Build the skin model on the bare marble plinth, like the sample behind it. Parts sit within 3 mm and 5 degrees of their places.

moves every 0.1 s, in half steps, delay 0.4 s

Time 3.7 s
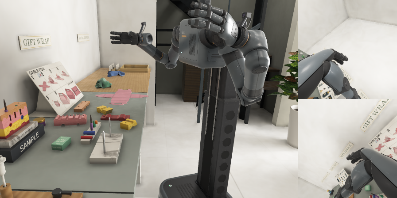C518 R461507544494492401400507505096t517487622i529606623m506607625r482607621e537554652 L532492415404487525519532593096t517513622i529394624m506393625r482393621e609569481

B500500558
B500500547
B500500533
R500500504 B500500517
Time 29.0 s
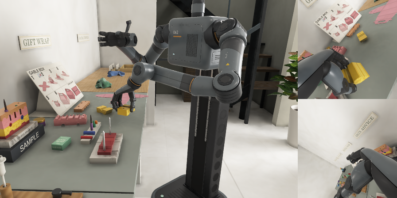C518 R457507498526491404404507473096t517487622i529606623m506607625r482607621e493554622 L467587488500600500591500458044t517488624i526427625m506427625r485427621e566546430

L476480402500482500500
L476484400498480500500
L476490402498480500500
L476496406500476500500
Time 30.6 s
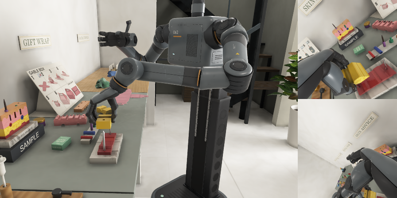C518 R457507498526491404404507473096t517487622i529606623m506607625r482607621e493554622 L454581434499600500600501500044t517488624i526427625m506427625r485427621e568537423

L500518500498502500500
L500514500
L500510500
hold
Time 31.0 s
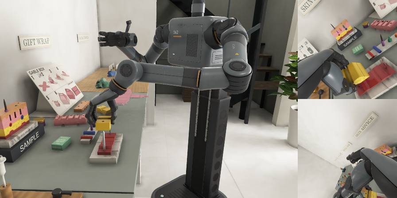C518 R457507498526491404404507473096t517487622i529606623m506607625r482607621e493554622 L453582434500600500600500497044t517488624i526427625m506427625r485427621e567537423

hold
hold
L500518500
L500538500
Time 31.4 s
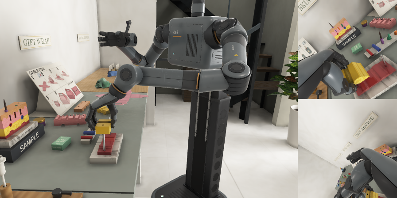C518 R457507497526491404404507473096t517487622i529606623m506607625r482607621e493554622 L453586434500600499600500497044t517488624i526427625m506427625r485427621e567538424

L502550500
L500548502
L500548500
L500546500
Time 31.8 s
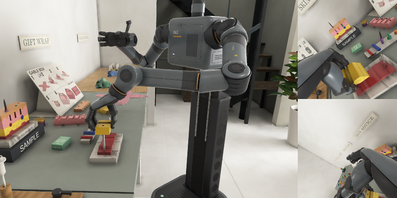C518 R457507498526491404404507473096t517487622i529606623m506607625r482607621e493554622 L453587434499600499600500497044t517488624i526427625m506427625r485427621e567539425

L502540502
L502530500t502478497i499512498m500507498r500503500
L500516500t501493499i500504499m500503499r500501500
Lt500501500i500499500m500499500r500499500
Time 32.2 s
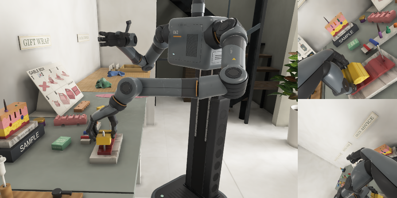C518 R457507497526492404404507473096t517487622i529606623m506607625r482607621e493554622 L453599434500600499600500497044t517488624i526427625m506427625r485427621e567544428

Lt500501500r500498500
Lt500501500i500498500m500498500r500498500
Lt500501500i500498500m500497500r500497500
Lt500504500i501493500m500493500r499493500
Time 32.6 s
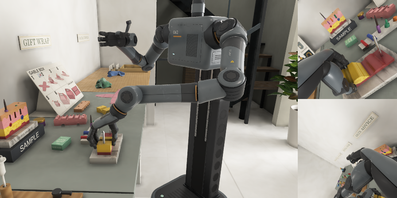C518 R457507498526491404404507473096t517487622i529606623m506607625r482607621e493554622 L453605435499600499600501496046t517489624i526427625m506427625r485427621e566545429

Lt500507500i501490500m500489500r499490500
Lt500504500m500492500
Lt500499500
Lr500498500
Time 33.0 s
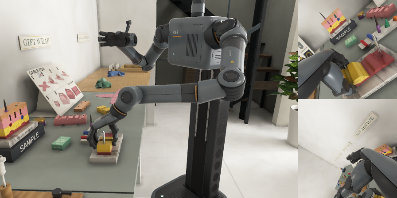C518 R457507497526491404404507473096t517487622i529606623m506607625r482607621e493554622 L453605435500600499600500497052t517491624i526423625m506423625r485423621e566545429

Lt500497500
hold
hold
L500472500
L500444500
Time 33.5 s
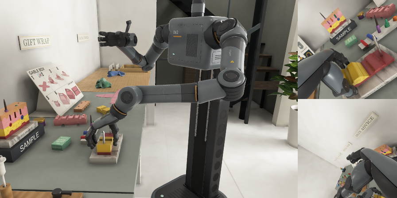C518 R457507498526491404404507473096t517487622i529606623m506607625r482607621e493554622 L453605435500600499600500497062t517493624i527414625m506415625r484415621e566545429

L502420500e504466476
L506410498502500500500
L518402494510498500500
L534400488518494498500
L554408480526492498500
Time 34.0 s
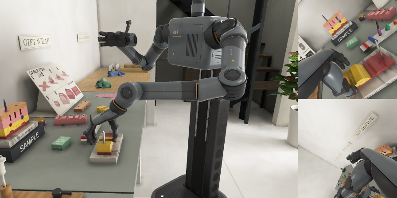C518 R457507497526491404404507473096t517487622i529606623m506607625r482607621e493554622 L453599435499600499600501497061t517493624i527414625m506415625r484415621e567543428

L574422474534490500500
L588440470538490500500
L594456468538488500500
L594472466538488502500
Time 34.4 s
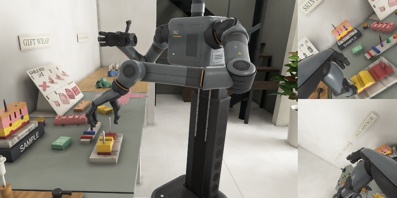C518 R457507498526491404404507473096t517487622i529606623m506607625r482607621e493554622 L458576433499600508600501500061t517492624i527414625m506415625r484414621e574533420

L590484468538488502500
L584492470538488504500
L578500472538488504500
L568506476538488504500
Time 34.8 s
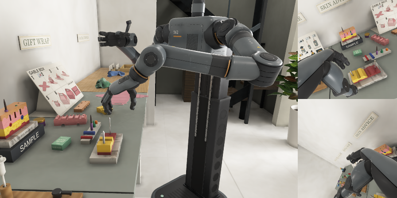C518 R457507497526491404404507473096t517487622i529606623m506607625r482607621e493554622 L476564428497594533600501508061t517492624i527414625m506415625r484414621e594528418

L558510480536490504500
L544512484528492504500e534506518
L530510488518494504500
L514504494508498502500
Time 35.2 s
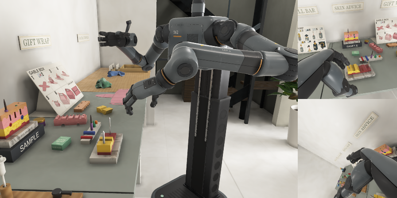C518 R457507498526491404404507473096t517487622i529606623m506607625r482607621e493554622 L492562423491584554599501516061t517492624i527414625m506415625r484414621e608526421

L504502500504500500500
hold
L500502500
hold
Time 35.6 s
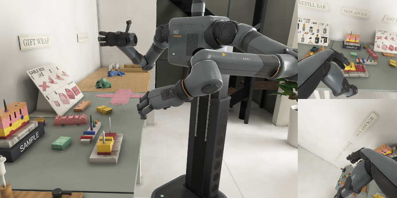C518 R457507497526491404404506473096t517487622i529606623m506607625r482607621e493554622 L501564420484570569597500522061t517492624i527414625m506415625r484414621e616527425

R502498500498500498500
R504494502494498492500
R506488504490494486500e502500504
R510480508484492478500e502496508
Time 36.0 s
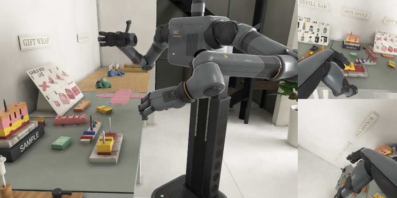C518 R457507498526491404404507473096t517487622i529606623m506607625r482607621e493554622 L502564420484569570597500522061t517492624i527414625m506415625r484414621e616527425

R510474512476490470500e506496508
R508468516472488462500e510498508 L500498500
R504464520466488454500e512498508
R498460528460486444500e514496510
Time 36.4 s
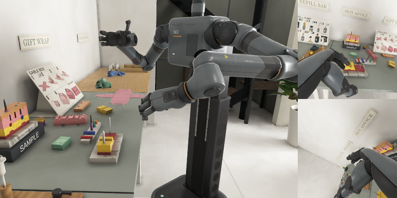C518 R458504498528482406406514469096t517487622i529606623m506607625r482607621e493554622 L502564420484569570597500522061t517492624i527414625m506415625r484414621e616528425

R486458534456486436500e516496512
R472460542454486428500e518496512
R458468548450488422500e520496514
R442480556446490414500e520496514
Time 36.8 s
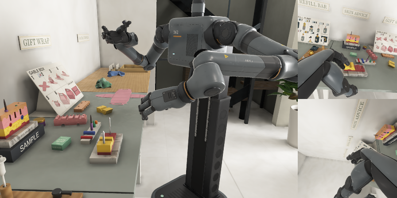C518 R459496502526455415415532457096t517487622i529606623m506607625r482607621e495554624 L502564420484569570597500522061t517492624i527414625m506415625r484414621e616528425

R426498560442492406500e522496514
R414520564440494400500e524494516
R404550566440498394500e524492516
R404576568440504392500
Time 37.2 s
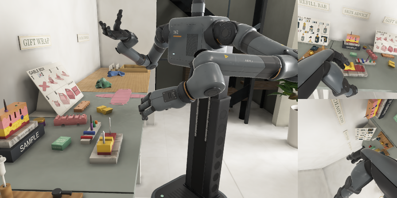C518 R449487514491418443450553432096t517487622i529606623m506607625r482607621e500552627 L502564420484569570597500522061t517492624i527414625m506415625r484414621e616528425

R408606566440508388500
R422634564442514386500
R442658560444520386500e524488516
R466670554448524386500e520484518
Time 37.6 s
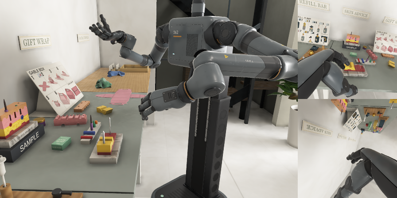C518 R427497530430432479489540409096t517487622i529606623m506607625r482607621e505550631 L502564420484569570597500522061t517492624i527414625m506415625r484414621e616528425

R488666548454528392500e512482516
R504642540460528402500e502478516
R510612532464526414500e490476516
R510580524468524426500e480474516
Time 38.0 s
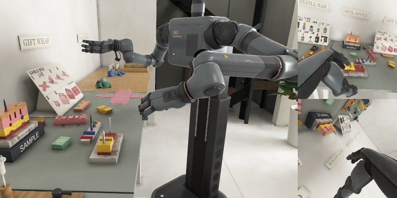C518 R414527542400494503496508400096t517487622i529606623m506607625r482607621e509549633 L502564420484569570597500522061t517492624i527414625m506415625r484414621e616528425

R510554516472522436500e474472514
R512534510474520442500e472470512
R516524506478520446500e472472510
R520518502482518452500e474474508
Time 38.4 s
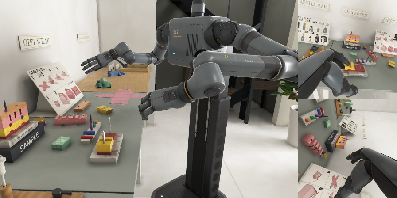C518 R416559552426566513471487405096t517487622i529606623m506607625r482607621e509543638 L502564420484569570597500523061t517492624i527414625m506415625r484414621e616528425

R522512500484516456500e478474506
R522508498486514460500e480478506
R522504498488514464500e482480504
R522502498490512468500e484482502
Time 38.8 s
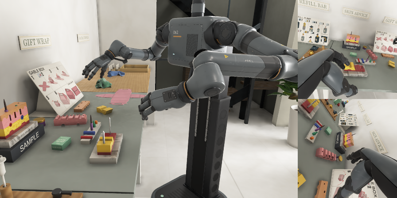C518 R420565553456589509454487412096t517487622i529606623m506607625r482607621e505539639 L502564420484569570597500522061t517492624i527414625m506415625r484414621e616528425

R520498496494510474500e486484502
R518500496496508478500e488488502
R514498498496504484500e492490502
R508498498496502490500e496494502
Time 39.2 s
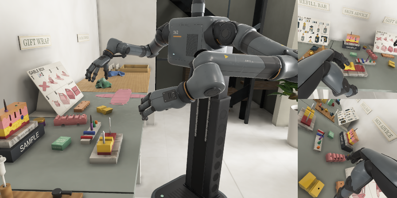C518 R426567552486599503441494420096t517487622i529606623m506607625r482607621e500533641 L502564420484569570597500522061t517492624i527414625m506415625r484414621e616528425

R504500500498502494500
hold
hold
hold
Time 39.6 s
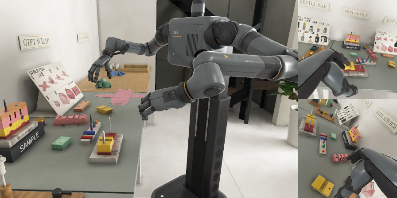C518 R429567552498600500437499422096t517487622i529606623m506607625r482607621e498531641 L502564420484569570597500523061t517492624i527414625m506415625r484414621e616528425

R500516500t500504501i500496501m500496500r500496500
R502536500t500509502i499491501m500490500r501490500
R502562500t500510501i499489501m500488500r501488500
R500582500t500512501i499488500m500488500r501489500
R500594500t500504500i500499500m500501500r500495500
